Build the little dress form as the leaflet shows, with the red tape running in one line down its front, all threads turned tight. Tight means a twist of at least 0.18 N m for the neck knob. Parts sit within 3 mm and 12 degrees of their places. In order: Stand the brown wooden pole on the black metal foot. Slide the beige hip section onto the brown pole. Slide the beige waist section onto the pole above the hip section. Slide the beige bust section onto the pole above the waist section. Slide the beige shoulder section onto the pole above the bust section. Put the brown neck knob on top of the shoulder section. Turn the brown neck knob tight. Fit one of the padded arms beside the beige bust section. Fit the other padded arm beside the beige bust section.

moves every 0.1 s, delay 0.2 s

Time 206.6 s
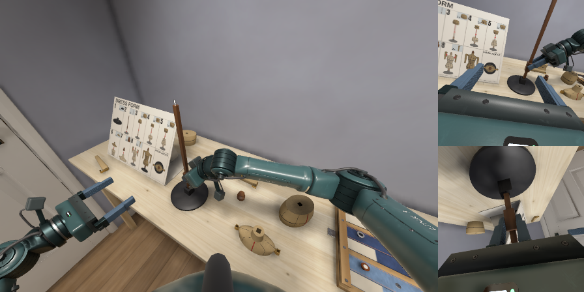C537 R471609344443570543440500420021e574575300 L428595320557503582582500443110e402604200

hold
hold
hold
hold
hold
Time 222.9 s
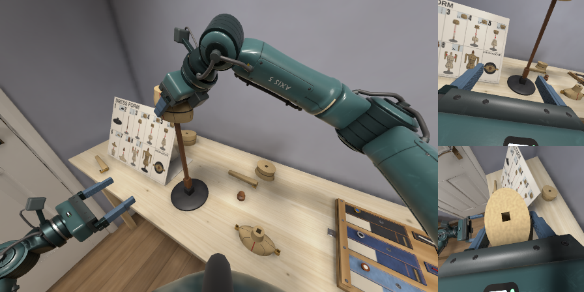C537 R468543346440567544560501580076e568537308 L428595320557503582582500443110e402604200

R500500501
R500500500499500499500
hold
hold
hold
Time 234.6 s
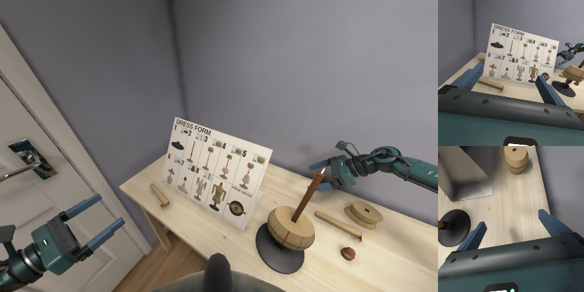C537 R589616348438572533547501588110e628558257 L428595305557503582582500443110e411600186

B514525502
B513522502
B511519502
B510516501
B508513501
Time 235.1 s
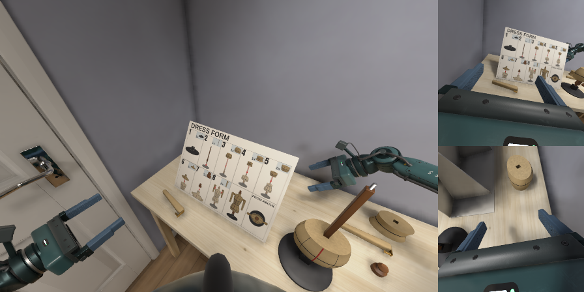C537 R589616348438572533547501588110e628558257 L428595305557503582582500443110e411600186

B506510501
B504507501
hold
hold
hold
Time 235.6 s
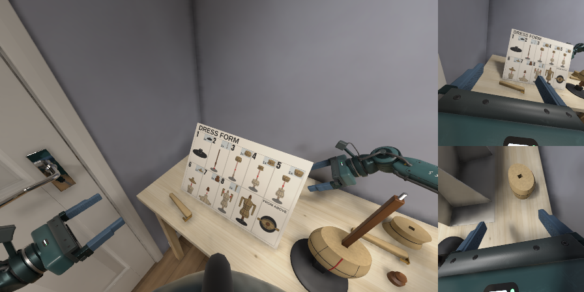C537 R589616347438572533547501588110e628558257 L428595305557503582582500443110e411600186

hold
hold
R489506514501502502500
R479511528502503503500
R474514534502503503500
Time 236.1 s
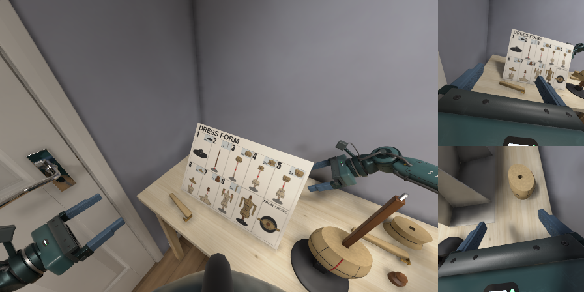C537 R589616348438571533547501588110e628558257 L428595305557503582582500443110e411600186

R474513534503504503500
R475514532503504504500
R475515529503504503500
R476518524
R476521520
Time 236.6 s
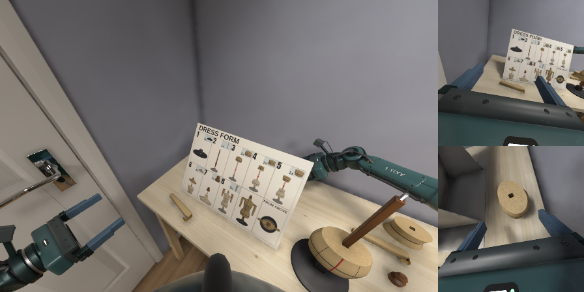C537 R576623364436566539553500585110e619567271 L428595305557503582582500443110e411600186

R477522517500500501500
R478521514
R484516510
R489511507
R495505503
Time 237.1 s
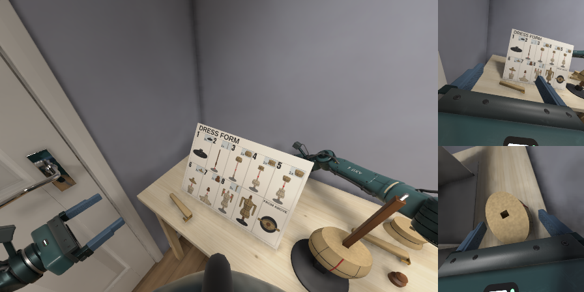C537 R564634375435564541554501584110e606575282 L428595304557503582582500443110e411600186

hold
R500500500
R500500500500500499496
hold
R500499500500500500496
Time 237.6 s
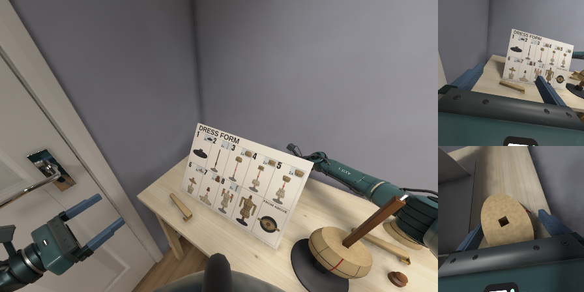C537 R561637377435564541554500584110e603577284 L428595305557503582582500443110e411600186

hold
R500500500500500500496
hold
R500500500500500500496
hold
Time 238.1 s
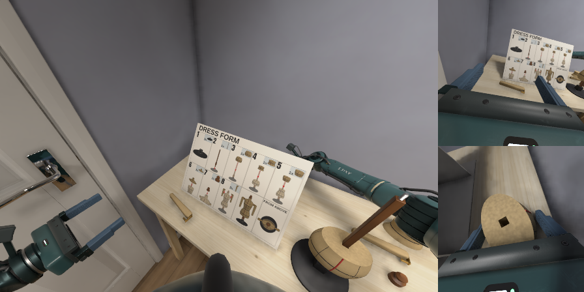C537 R561637377436564541554500584099e603577284 L428595305557503582582500443110e411600186

R500500500500500500496
hold
R500500500500500500496
hold
R500500500500500500496
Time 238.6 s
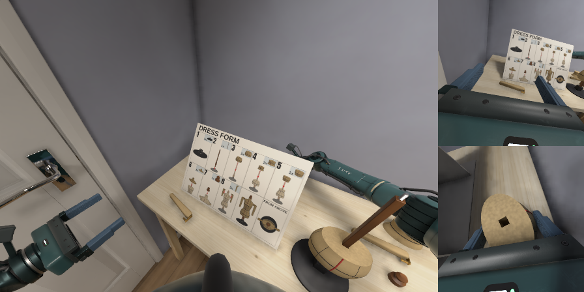C537 R561637377436564541554500584091e603577284 L428595305557503582582500443110e411600186

hold
R500500500500500500496
hold
R500500500500500500496
hold
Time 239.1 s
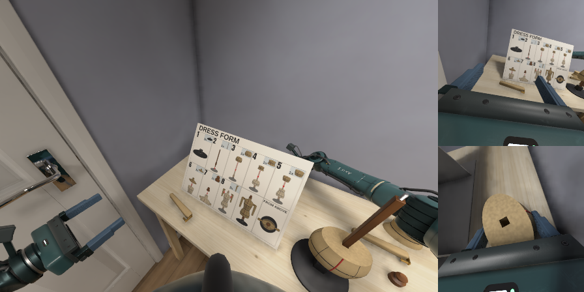C537 R561637377436564541554500584083e603577284 L428595305557503582582500443110e411600186

R500501500500500500496
R501498500
R502487500500501500496
R503475499500502500500
R509474496498508499496
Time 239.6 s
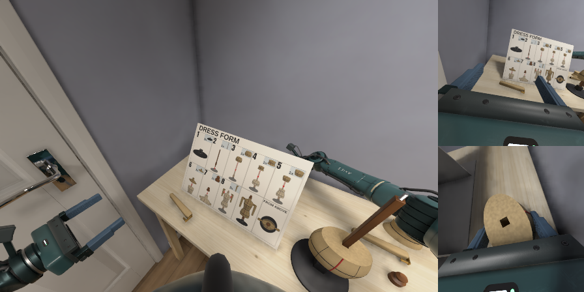C537 R561637377436564541554500584079e603577284 L428595305557503582582500443110e411600186

R516481494495514498500
R519486493494517498496
R520487492495518499500
R520487491495518499506e518474488
R520487492494518498500e514473491
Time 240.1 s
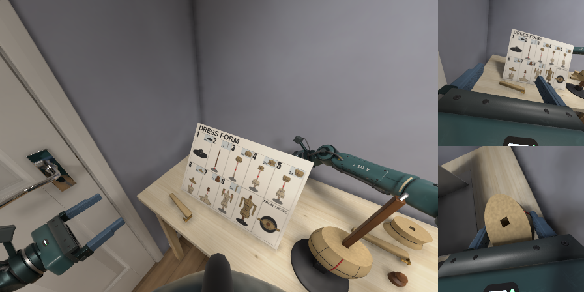C537 R567626375446568549569503573076e613567278 L428595305557503582582500443110e411600186

R521488492494518498500
R521488491494518498506
R521488491494518498500
R520488492494518498500
R521488491494518498500
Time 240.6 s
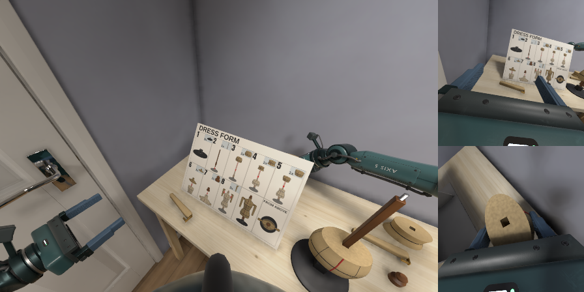C537 R578619370466575557589506545075e621555272 L428595305557503582582500443110e411600186

R521488490494518498500
R522489490495518498500
R522489490495518498500
R522490489494518498500
R522491489494518498500
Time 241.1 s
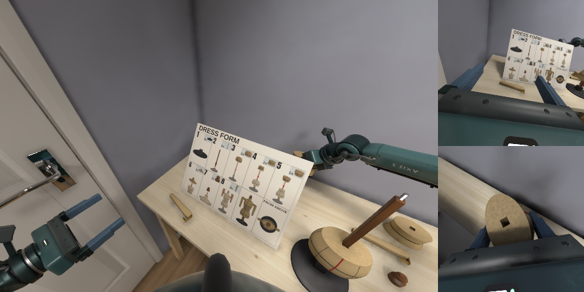C537 R589613365488582556599506513074e624550267 L428595305557503582582500443110e411600186

R522491488494518498500
R522492488495518498500
R523492488496518497500
R523493487497518497500
R523493487499518497500
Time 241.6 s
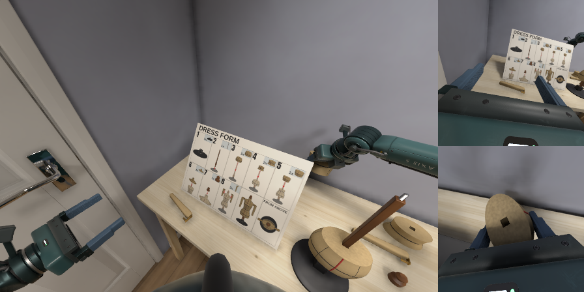C537 R601608358509587548598502478074e626547264 L428595305557503582582500443110e411600186

R523493487500518497500
R523494488501518497500
R524494487501518496500
R523495487501518496500
R522496487502517496500
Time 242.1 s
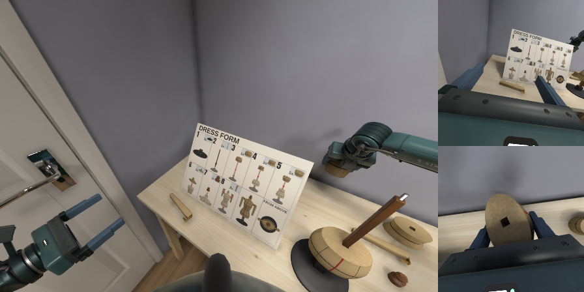C537 R614604351528587540585497447074e628546261 L428595305557503582582500443110e411600186

R514498492501511498500
R505499497
hold
hold
R510499494501507498500
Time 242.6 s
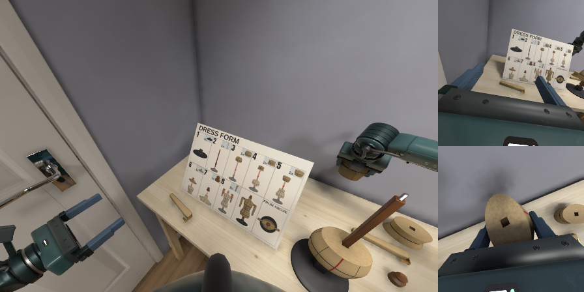C537 R623603346541585534570495428074e628546259 L428595305557503582582500443110e411600186

R520498487501515497500
R525498484501518496500e502497497
R525498485501518496500e502495497
R524497485502518496500e501498496
R524498484502519496500
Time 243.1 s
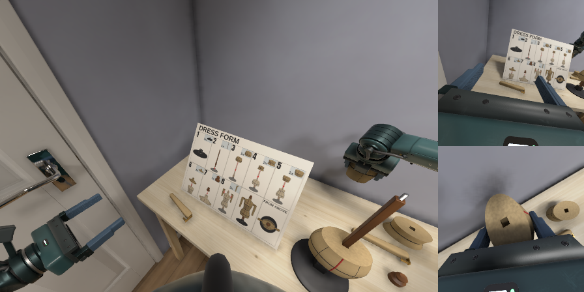C537 R629602341550583526556493417074e629546258 L428595305557503582582500443110e411600186

R524498483501519496500
R524498484501518497500
R524498484502518497500
R524498483502519496500
R524498483501519496500
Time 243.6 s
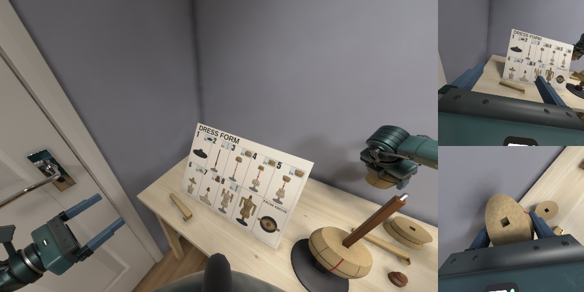C537 R642601332561579509524493403074e629546256 L428595304557503582582500443110e411600186

R523498484501518496500
R522498484501518496500
R522499483502518496500
R522501482502518496500
R523503480501518496500
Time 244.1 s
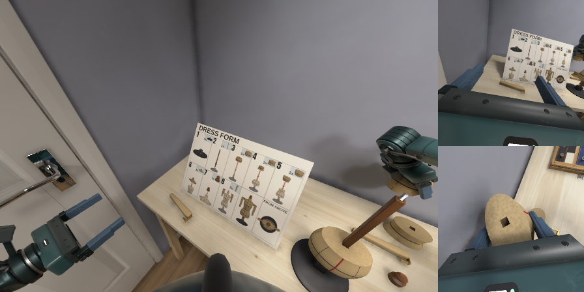C537 R655600323566574489489495401074e629546256 L428595305557503582582500443110e411600186

R523508477501518497500
R523512474501518497500
R522517471500518497500
R522521468498518497500
R522525465498518498500
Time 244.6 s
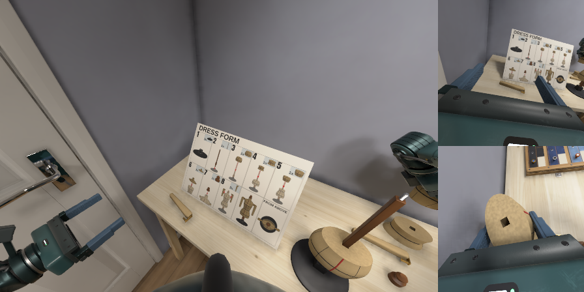C537 R667604311564570468456499410074e629548256 L428595305557503582582500443110e411600186

R521529463498518498500
R522531461498518498500
R521531463498517498500
R518531468499515498500
R513530476499511498500e493514512
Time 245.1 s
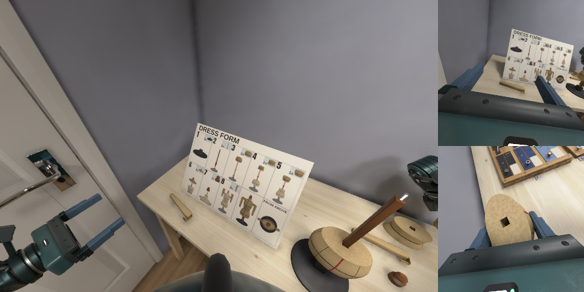C537 R679618291551566445428499431074e629552256 L428595305557503582582500443110e411600186

R507529486499506499500e491514513
R502526495
R500516499
hold
hold
